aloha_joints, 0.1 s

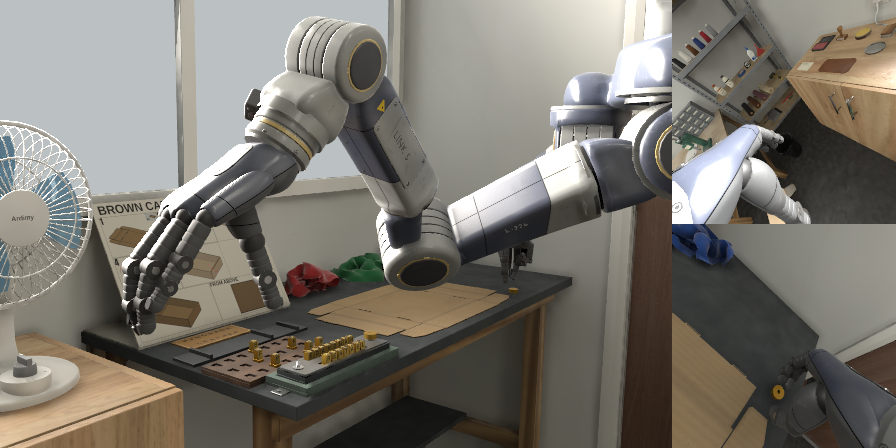R joints 106 97 -131 73 64 -49 100, 143 -749 48, 1 0 -100, -37 -93 0, 31, tips 15 24 124, 24 70 126, 7 70 125, -10 40 66, -22 39 59. L joints -4 70 48 89 -47 -95 -22, 521 456 264, 0 0 -100, -77 -64 0, 96, tips 15 12 123, 21 -106 124, 4 -106 125, -13 -107 122, -28 -104 102. Torso joints 570. Base. Camera 337 976 406, 15 -98 -13, -99 -15 1
[-0.069, 1.220, 0.837, 1.560, -0.816, -1.655, -0.380, 1.00, 0.015, 0.012, 0.123, 0.021, -0.106, 0.124, 0.004, -0.106, 0.125, -0.013, -0.107, 0.122, -0.028, -0.104, 0.102, 1.857, 1.686, -2.287, 1.281, 1.122, -0.861, 1.739, 0.32, 0.015, 0.024, 0.124, 0.024, 0.070, 0.126, 0.007, 0.070, 0.125, -0.010, 0.040, 0.066, -0.022, 0.039, 0.059, 0.570, 0.000, 0.000, 0.000]

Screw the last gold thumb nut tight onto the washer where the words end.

[-0.069, 1.220, 0.837, 1.560, -0.816, -1.654, -0.380, 1.00, 0.015, 0.012, 0.123, 0.021, -0.106, 0.124, 0.004, -0.106, 0.125, -0.013, -0.107, 0.122, -0.028, -0.104, 0.102, 1.855, 1.649, -2.291, 1.213, 1.127, -0.866, 1.725, 0.32, 0.015, 0.025, 0.124, 0.024, 0.070, 0.126, 0.007, 0.070, 0.126, -0.010, 0.040, 0.066, -0.021, 0.039, 0.059, 0.570, 0.000, 0.000, 0.000]
